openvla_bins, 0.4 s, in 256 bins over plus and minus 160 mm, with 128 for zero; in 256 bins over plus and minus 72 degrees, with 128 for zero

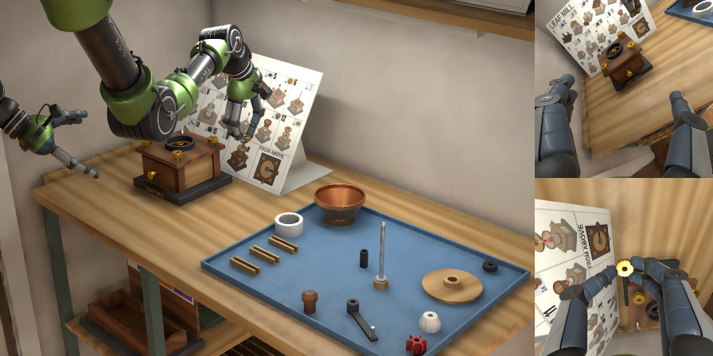R -52 -102 1895, -1 92 39, -67 29 -68, 14, tips 0 -17 145, 12 17 147, -12 13 146. L -388 -72 1763, 70 15 70, 30 82 -48, 126, tips 0 75 145, 12 -74 147, -12 -74 147. Base. Camera 880, -3 -90 -44

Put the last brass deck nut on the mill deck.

60 96 167 127 115 121 1 128 128 128 128 128 128 128 128 128 128 128 128 128 128 128 255 128 128 128 128 128 128 128 128 128 128 128 128
